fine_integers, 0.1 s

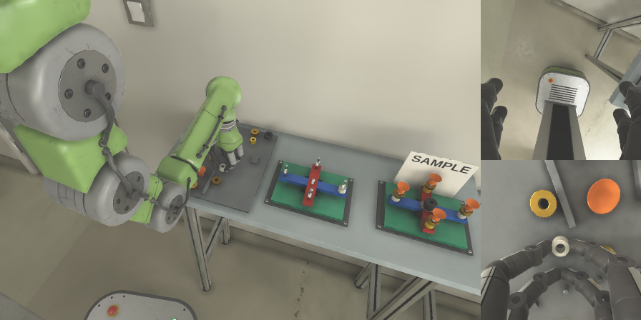R 447 -298 30, 1 0 -100, 51 86 0, 14, tips 18 -15 146, 18 15 146, -18 5 146, -18 -6 145. L 416 94 168, 0 0 -100, 17 -98 0, 126, tips 18 74 147, 18 -74 147, -18 -74 147, -18 74 147. Base. Camera -157 -431 721, 67 10 -74, 15 -99 0
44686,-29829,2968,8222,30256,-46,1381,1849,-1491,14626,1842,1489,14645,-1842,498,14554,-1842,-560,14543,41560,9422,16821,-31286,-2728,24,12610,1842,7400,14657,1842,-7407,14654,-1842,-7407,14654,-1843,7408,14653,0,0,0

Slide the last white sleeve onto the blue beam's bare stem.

44683,-29814,3309,8232,30263,-37,0,1849,-220,14086,1842,-501,13777,-1842,-1236,13672,-1842,1082,13662,41558,9415,16821,-31285,-2727,23,12610,1842,7400,14657,1842,-7408,14653,-1842,-7409,14653,-1842,7408,14653,-3,1,0
